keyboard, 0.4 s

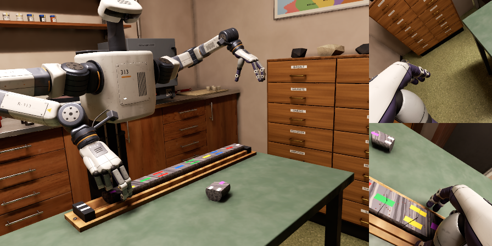R -196 321 720, 13 98 12, 68 0 -74, 63, tips 15 8 124, 24 85 126, 6 85 126, -10 41 62, -22 40 56. L 283 100 1344, 0 100 0, -78 0 63, 96, tips 15 12 123, 21 -106 124, 4 -106 125, -13 -107 122, -28 -104 102. Base. Camera 366, -1 21 98, 100 6 0

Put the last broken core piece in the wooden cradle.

R> d19 r43 w1 k1 q1 j1 x1 ring 0 0 2 little 0 0 2
